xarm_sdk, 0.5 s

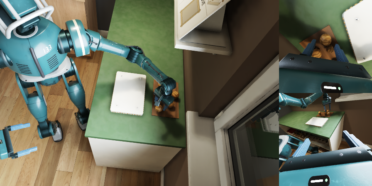R 425 -118 237, -7 95 -32, 100 8 2, 110. L 427 557 89, 1 0 -100, -95 -32 -1, 62. Base. Camera 862 98 1165, -43 30 -85, 41 91 11
right.set_servo_cartesian([425.1, -118.4, 236.7, 175.9, -71.6, 98.2])
right.set_gripper_position(850)
left.set_servo_cartesian([426.8, 557.1, 89.2, -179.7, 0.0, -71.4])
left.set_gripper_position(479)
base.move(0.0, 0.0, 0.0)

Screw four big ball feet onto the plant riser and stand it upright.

right.set_servo_cartesian([425.0, -118.3, 236.7, 175.9, -71.6, 98.2])
left.set_servo_cartesian([426.9, 557.0, 79.3, -179.7, -0.1, -65.9])
base.move(0.1, -0.1, 0.0)
